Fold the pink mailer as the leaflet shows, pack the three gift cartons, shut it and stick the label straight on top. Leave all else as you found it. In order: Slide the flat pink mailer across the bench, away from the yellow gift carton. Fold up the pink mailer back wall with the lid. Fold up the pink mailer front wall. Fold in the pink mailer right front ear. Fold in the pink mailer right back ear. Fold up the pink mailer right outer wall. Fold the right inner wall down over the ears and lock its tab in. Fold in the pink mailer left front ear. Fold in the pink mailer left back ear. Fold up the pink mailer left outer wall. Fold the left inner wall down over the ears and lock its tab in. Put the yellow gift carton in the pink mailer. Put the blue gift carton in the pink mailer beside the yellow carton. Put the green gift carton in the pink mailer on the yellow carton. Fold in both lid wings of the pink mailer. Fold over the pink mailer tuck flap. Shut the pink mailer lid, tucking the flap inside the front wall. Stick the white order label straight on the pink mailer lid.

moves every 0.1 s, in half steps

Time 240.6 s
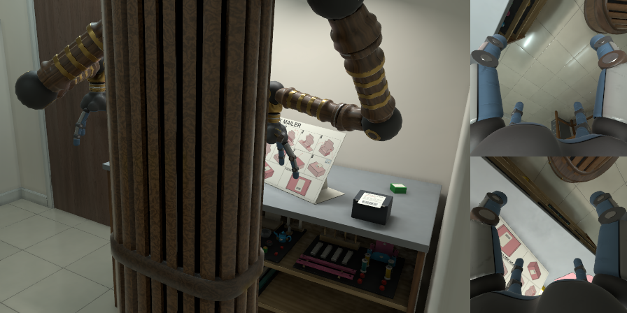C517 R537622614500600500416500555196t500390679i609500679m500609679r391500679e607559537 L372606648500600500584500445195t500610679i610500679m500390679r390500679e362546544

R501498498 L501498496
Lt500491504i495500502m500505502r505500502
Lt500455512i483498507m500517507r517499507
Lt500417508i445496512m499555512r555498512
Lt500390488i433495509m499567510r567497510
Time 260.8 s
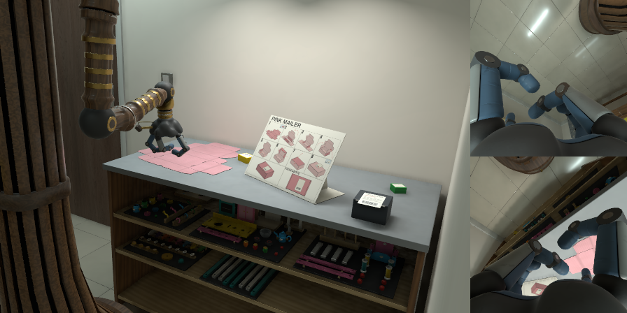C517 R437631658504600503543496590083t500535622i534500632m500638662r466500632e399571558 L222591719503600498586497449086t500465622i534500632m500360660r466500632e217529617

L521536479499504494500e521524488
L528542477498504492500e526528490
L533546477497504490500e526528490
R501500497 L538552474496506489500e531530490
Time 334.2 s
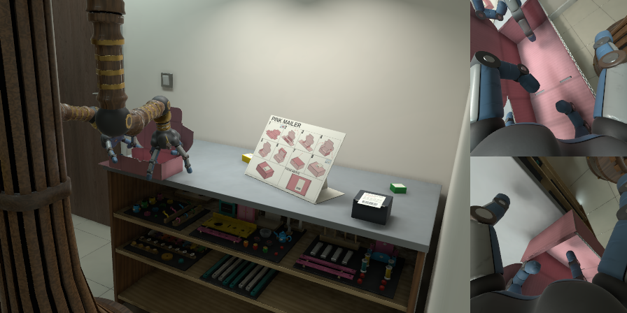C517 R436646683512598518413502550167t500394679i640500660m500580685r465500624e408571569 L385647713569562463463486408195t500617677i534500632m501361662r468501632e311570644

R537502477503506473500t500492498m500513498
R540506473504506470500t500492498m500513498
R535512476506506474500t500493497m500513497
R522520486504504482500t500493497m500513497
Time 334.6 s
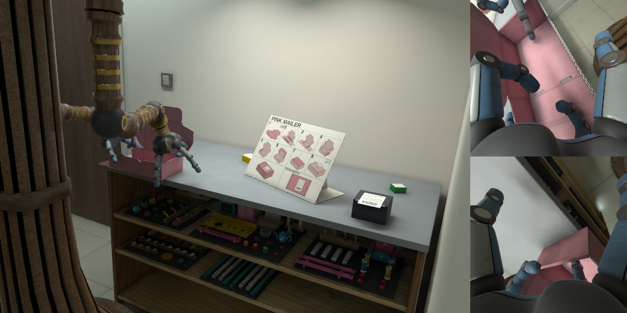C517 R445648678532593520417517553192t500384676i640500660m500595683r466500624e406571562 L385647713569562463463486408195t500617677i534500632m501361662r468501632e311570644

R508526493499502489500t500494497m500513496
R502526499495502491500t500496499m500513496
R501536497491502489500t500497499m500513496 L503506496
R502544499488502484500t500499500m502513496 L502498499497500495500
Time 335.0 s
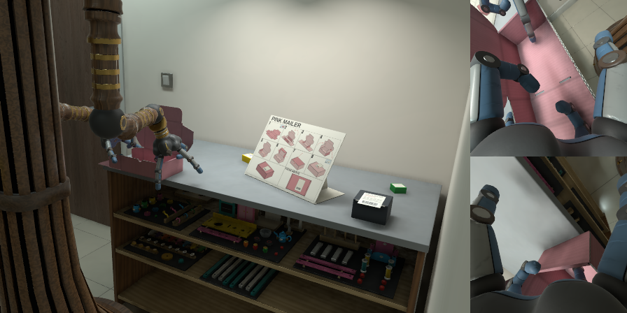C517 R445649678533592522417517552196t500379674i640500660m498598680r466500624e406571562 L385647712569562462462486408195t500617677i534500632m501361662r467500632e311570644

R502550499486504478500m504513496 L498490505500500500500
R503550498t500501500m507513496 L492486523505504504500
R502502503500500500500m509513496 L501504502500500500500t500499500m499499499
hold
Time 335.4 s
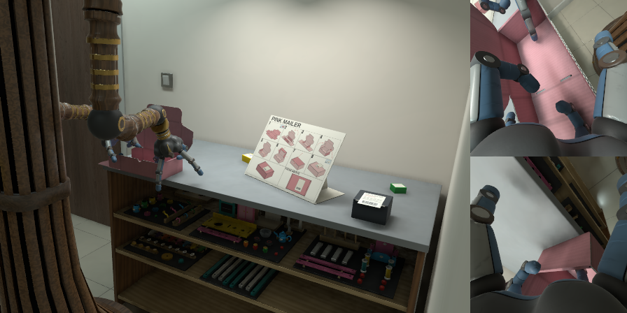C517 R445649679528592527415511551196t500380674i640500660m504609676r466500624e405571559 L385647713568563463462486408195t500617677i534500632m501361661r467500632e311570644

Lm499499499
L498496497499500498500
hold
Rt500504502m504511495
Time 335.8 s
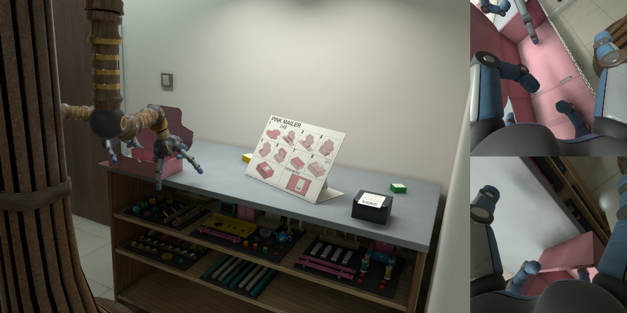C517 R445650679532592523416516552196t500380674i640500660m505612675r466500624e406571561 L384647713569562462463486408195t500616677i534500632m500360661r467500632e311570643

Rt500501501m502511495 L501498497
Rm500512494
Rm497510494
Rm496512493
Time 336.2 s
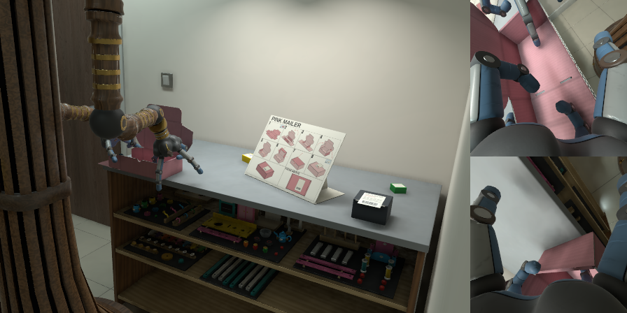C517 R445650679533592523416517552196t500381675i640500660m505626668r466500624e406571561 L385647713569562462463486408195t500616677i534500632m500360661r467500632e311570643

Rm496509495
Rm496506497
Rt500501500m497504498
Rt500502500m498504498
Rm499504498
Rm500504498
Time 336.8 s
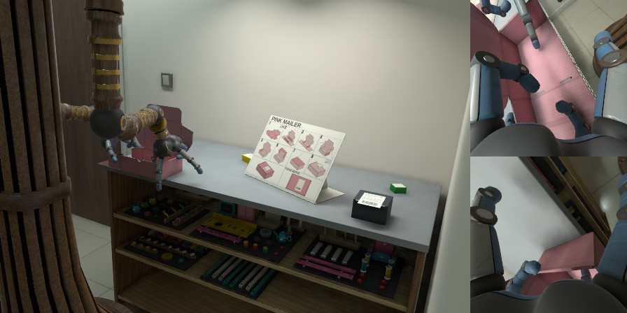C517 R445650679533592523416518552196t500383675i640500660m500636662r466500624e406571561 L385646713569562462463486408195t500616677i534500632m500360661r467500632e311570643

Rm500504498
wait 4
R500498496
hold
hold
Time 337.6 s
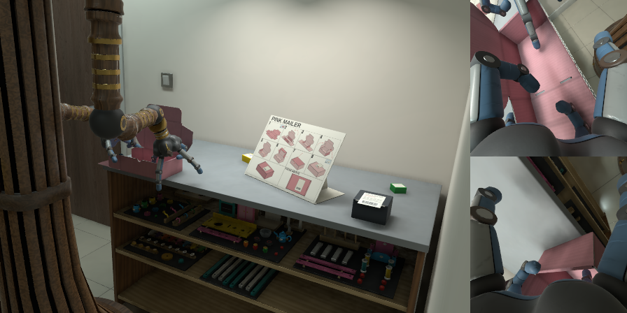C517 R445650679533592523416518552196t500383675i640500660m500640661r466500624e406571561 L385647713569562462463486408195t500616677i534500632m500360661r467500632e311570643

hold
R498504492495504496500
R496510489491508491500
R497516490490506490500
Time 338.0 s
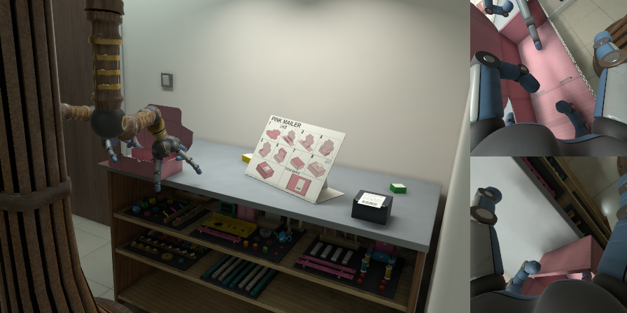C517 R445651678537591518419523554196t500383675i640500660m500641660r466500624e406571562 L385646713569562462463486408195t500616677i534500632m500360661r467500632e311570643

R498518497492502491500
R500528496491502489500m501498501 L498492501503502501500
R500534496489502485500m503496502 L495486507
R500532496m505496502 L488488523506506503500
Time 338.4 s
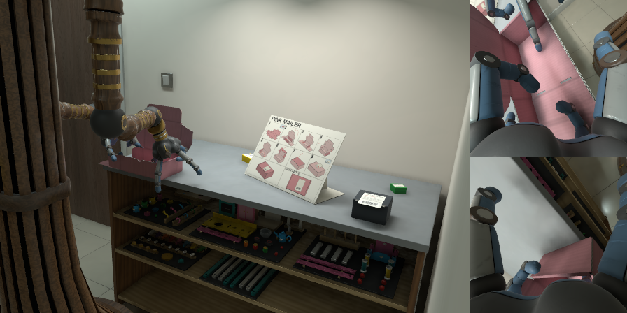C517 R445652677535591520418521553196t500383675i640500660m497641660r466500624e406571563 L384645713568563463461487409195t500616677i534500632m500360661r467500632e311570644

R500530496487504482500m507496502 L479494540510508506500
Rm507496503 L460494548507508505500
Rm507495503 L441492547503506505500
Rm507495503 L435490548500504504500
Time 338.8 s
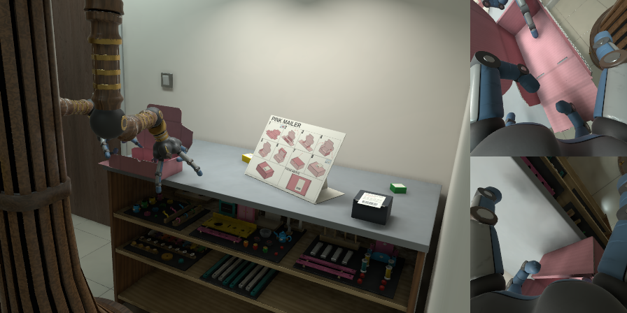C517 R445652678535591521417519553196t500383675i640500660m501641660r466500624e406571562 L374643724564567462457490410195t500616677i534500632m500360661r467500632e313568651

Rm506495503 L432488547500504504500
R495526491483504478500m505495503 L430490546500506504500
Rm504495503 L435490543500504504500
Rm503495503 L462494526
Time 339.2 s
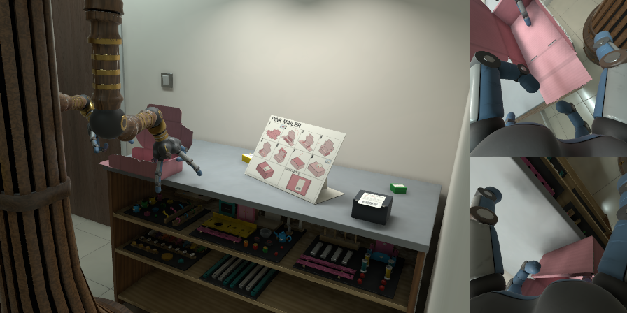C517 R445652678535591521418519554196t500383675i640500660m501641660r466500624e406571562 L360641734561569461455489411195t500616677i534500632m500360661r467500632e313566661

L488498507499502503500
Rm502495503
Rm502495503 L502498499
hold
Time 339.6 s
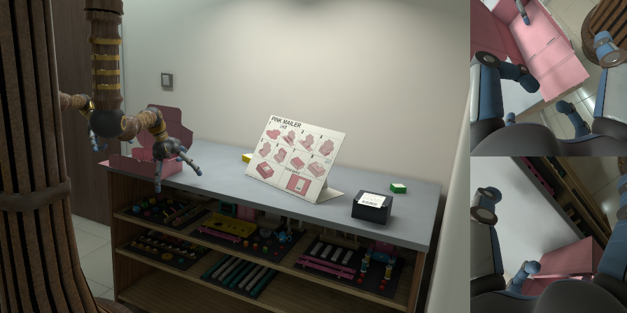C517 R445652678535591521418519553196t500383675i640500660m499640660r466500624e406571562 L359641734560569460454489412195t500616677i534500632m500360661r467500632e313565662

hold
Rm504494504 L502500499
Rm505494504 L503500498
Rm506494504
Rm507494504
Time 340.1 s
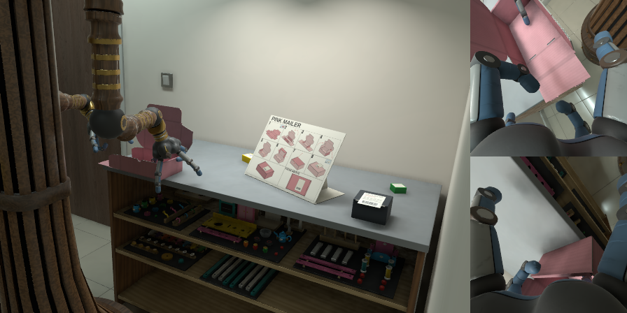C517 R445652678535591521418519553196t500383675i640500660m500640660r466500624e406571562 L360641734560569460454489412195t500616677i534500632m500360661r467500632e313565662

Rm507494504
Rm507494504
Lt500491503i495500502
R498528492 Lt500477508
Rm505493504 Lt500477507i505500505
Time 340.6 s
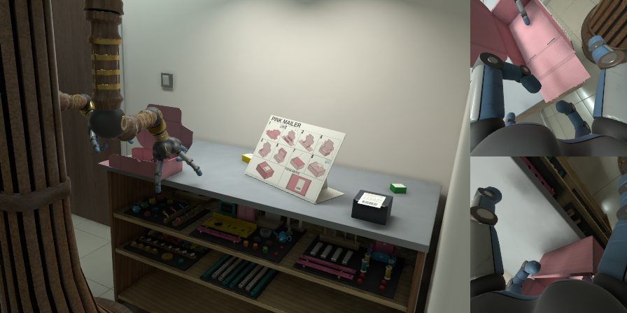C517 R445652678535591521418519554196t500383675i640500660m501641660r466500624e406571562 L360641734560569460454489412195t500602682i530500634m500360661r467500632e313565662

Rm504493504 Lt500481505i506500505
Rm503493504 Lt500488501i507500505
Rm503493504 Lt500490500i507500505
Rm502494504 Lt500491500i507500505
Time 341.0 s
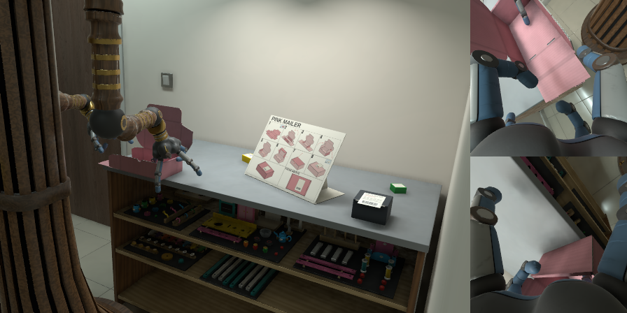C517 R445652678535591521418519553196t500383675i640500660m500640661r466500624e406571562 L360641734560569460454489412195t500584684i539500640m500360661r467500632e313565662

Lt500491499i507500505
Rm502495504 Lt500491499i508500504
Lt500492499i508500504
Rm503494504 Lt500491498i508500504
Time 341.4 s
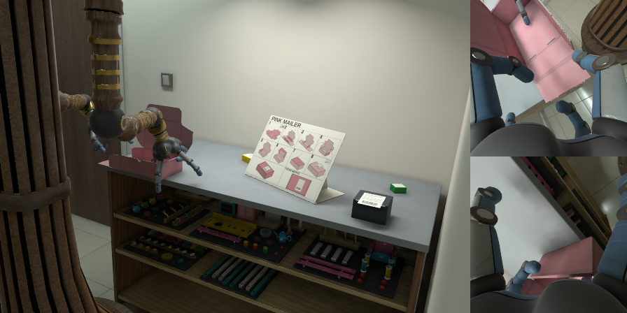C517 R445652678535591521417520553196t500383675i640500660m499641660r466500624e406571562 L360641734560569460454489412194t500574683i548500646m500360661r467500632e313565662

Rm505493505 Lt500492498i508500504
Rm506492505 Lt500492498i509500503
Rm507492505 L485504494512508509500t500492497i509500503
L462512482531522526500t500493497i509500503
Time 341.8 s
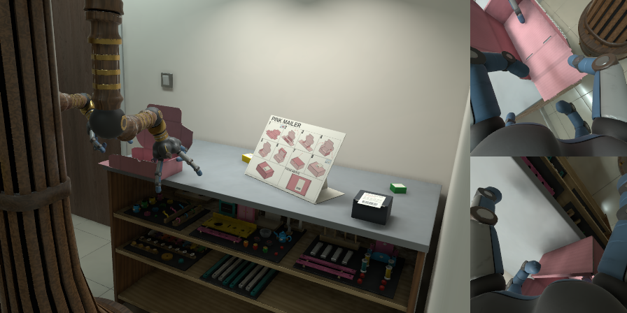C517 R445652678535591521417519553196t500383675i640500660m500640660r466500624e406571562 L357642733554575462450492414183t500563680i558500650m500360661r467500632e312566660

Rm507492505 L448512476539534538500i509500503
Rm506492505 L443504479540540542500i507500503
Rm505492505 L442494487539544545500i506500503
L442484491534546548500
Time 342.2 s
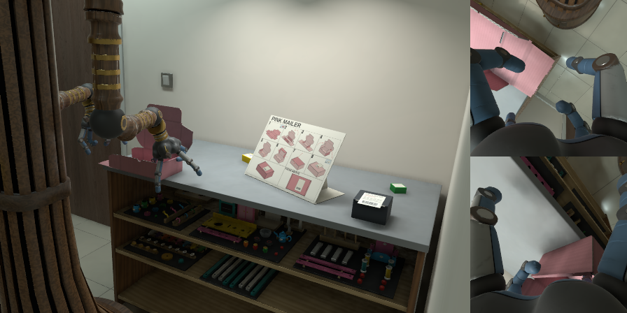C517 R445652678535591521418519554196t500383675i640500660m501640660r466500624e406571562 L343643730517596478427497432180t500560679i567500654m500360661r467500632e310570646

Rm504492505 L440478488527548544500i504500503
Rm503492505 L437476478522554540500i504500502
L435484465516556532500i503500502
Rm502492506 L436498451508554518500i503500502
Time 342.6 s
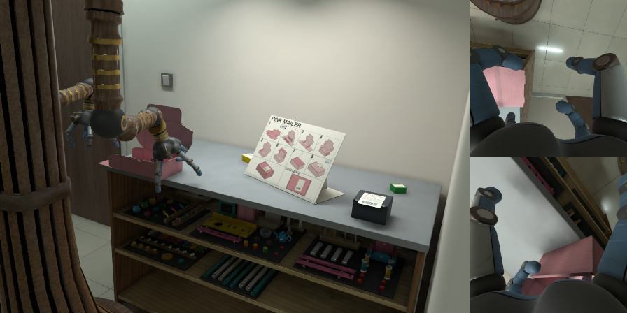C517 R445652678535591521418519553196t500383675i640500660m500640660r466500624e406571562 L328639725486599493408485464180t500560679i571500656m500360661r467500632e306571633

L439508445504552507500i503500502
L443512443502550503500i503500502
L450512443500548504500i503500502
Rm505491506 L457510444498548505500i503500502
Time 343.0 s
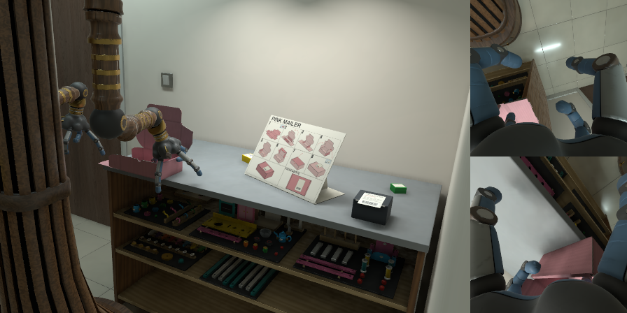C517 R445652678535591521418520553196t500383675i640500660m499641660r466500624e406571562 L316642713482598501402482502180t500560679i574500659m500360661r467500632e298571616

Rm506491506 L470508459499536503500i503500502
Rm507491506 L488504482500516500500i503500502
Rm508490506 Li503500502
Li504500502
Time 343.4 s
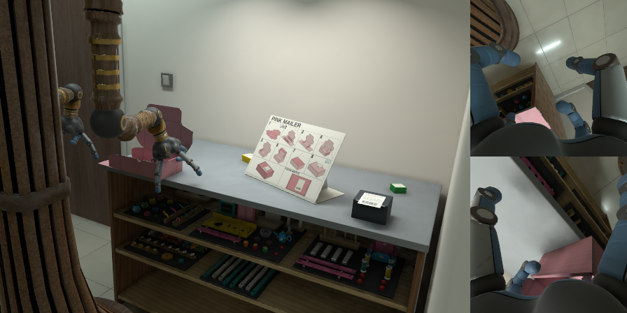C517 R445652678535591521418519554196t500383675i640500660m500640660r466500624e406571562 L313642709482598503403482514180t500559679i578500661m500360661r467500632e294570608

Rm507490506 Li504500502
Rm506491506 Li504500502
Rm505491506 Li496500503
Rm504492506 Li496500503
Rm503491506 Li501500502
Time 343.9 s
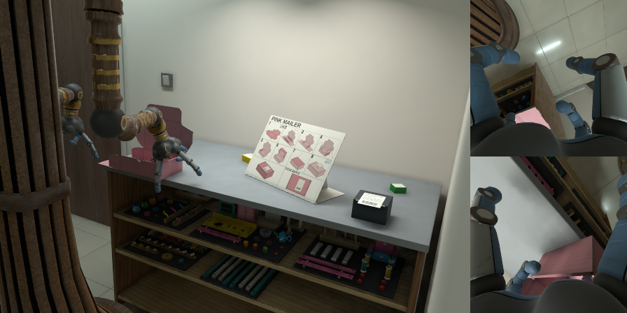C517 R445652678535591521418519554196t500383675i640500660m501640660r466500624e406571562 L313642709482598503403482514180t500559679i579500665m500360661r467500632e294570609

Rm502491506 Li508500501
Rm502490507 Li509500500
Li508500500
Li506500501
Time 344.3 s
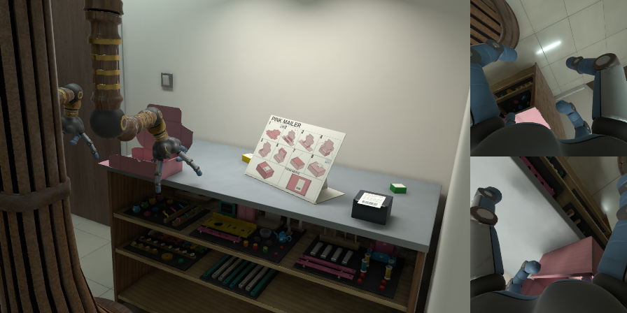C517 R445652678535591521418519553196t500383675i640500660m499641660r466500624e406571562 L313642709482598503403482514180t500559679i587500666m500360661r467500632e294570609

Rm504490507 Li505500501
Rm505490507 Li504500501
Rm506490507 Li504500501
Rm507490507 Li504500501
Rm508490507 Li504500501
Li504500501
Li504500501
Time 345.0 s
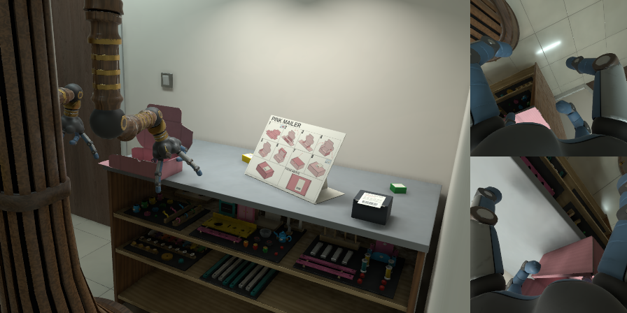C517 R445652678535591521418519554196t500383675i640500660m501641660r466500624e406571562 L313642709482598503403482514180t500559679i597500668m500360661r467500632e294570609

Rm506490507 Li504500501
Rm505490507 L498502501i504500501
Rm504490507 Li504500500
Li505500500
Rm503490507 Li505500500
Rm503490507
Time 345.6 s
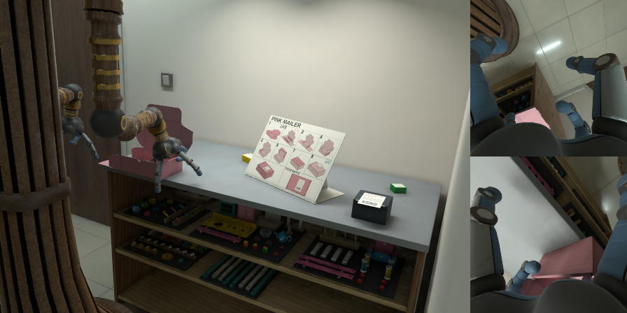C517 R445652678535591521418519553196t500383675i640500660m500641660r466500624e406571562 L313642709482598503403482514180t500559679i605500669m500360661r467500632e294570609

Rm503490507 Li504500500
Li496500504
Li504500500
Li505500499
Rm505490507 Li508500498
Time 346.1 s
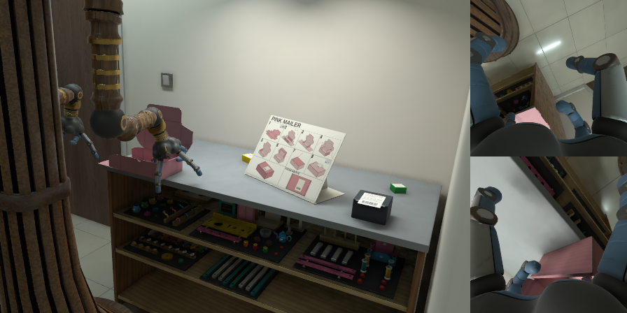C517 R445652678535591521418520553196t500383675i640500660m499641660r466500624e406571562 L313642709482598503403482514180t500559679i609500670m500360661r467500632e294570609

Li506500499
Rm506490507 Li505500499
Rm507490507 Li505500499
Li504500499
Li504500499
Li504500499
Lt500499500i504500499
Li504500499
Rm505490507 Li504500499
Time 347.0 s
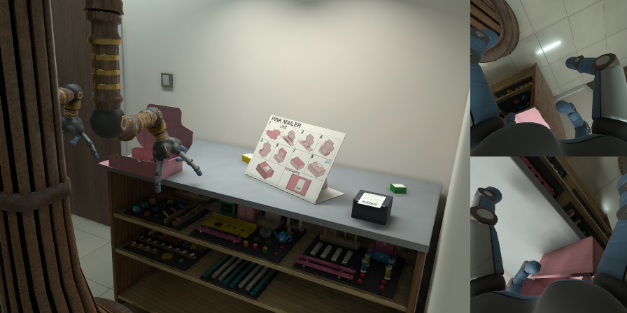C517 R445652678535591521418519554196t500383675i640500660m500641660r466500624e406571562 L313642709482598503403482514179t500559679i621500668m500360661r467500632e294570609

Li502500501
Rm504490507 Li504500499
Li504500499
Rm503490507 Li506500498
hold
Li505500498
Li505500498
